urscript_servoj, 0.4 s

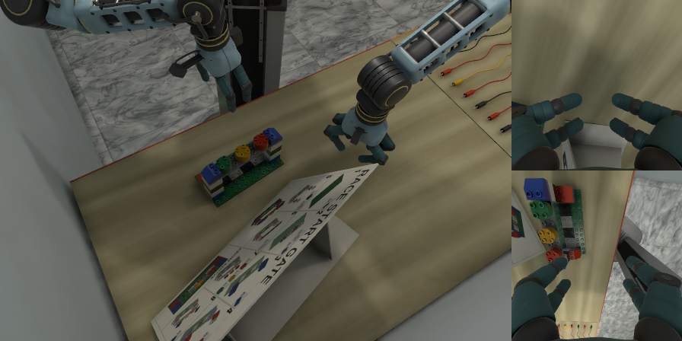R joints 39 27 -73 123 53 -100 -134, 278 -21 196, -9 9 -99, -78 -62 1, 80, tips 18 -48 131, 19 48 131, -19 48 131, -19 -48 131. L joints 57 63 -100 112 -122 61 117, 348 259 82, 0 0 -100, 53 85 0, 33, tips 19 25 109, 19 -24 109, -19 -25 109, -19 24 109. Torso joints 841. Base. Camera 795 61 792, -48 -2 -88, -4 100 0
servoj([0.6881, 0.4670, -1.2723, 2.1479, 0.9186, -1.7499, -2.3363]) # right
rq_move(73) # right
set_thumb([0.018, -0.048, 0.131]) # right
set_index([0.019, 0.048, 0.131]) # right
set_middle([-0.019, 0.048, 0.131]) # right
set_ring([-0.019, -0.048, 0.131]) # right
servoj([0.9890, 1.0963, -1.7395, 1.9517, -2.1312, 1.0686, 2.0385]) # left
rq_move(180) # left
set_thumb([0.019, 0.025, 0.109]) # left
set_index([0.019, -0.024, 0.109]) # left
set_middle([-0.019, -0.025, 0.109]) # left
set_ring([-0.019, 0.024, 0.109]) # left
set_torso([0.841])
set_base([0.000, 0.000, 0.0000])

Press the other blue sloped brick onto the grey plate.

servoj([0.6870, 0.4944, -1.2631, 2.1747, 0.9359, -1.7608, -2.3368]) # right
rq_move(71) # right
set_thumb([0.018, -0.049, 0.131]) # right
set_middle([-0.019, 0.047, 0.131]) # right
servoj([0.9889, 1.0953, -1.7396, 1.9509, -2.1316, 1.0691, 2.0389]) # left
set_index([0.019, -0.025, 0.109]) # left
set_ring([-0.019, 0.025, 0.109]) # left
set_base([0.000, 0.000, -0.0002])
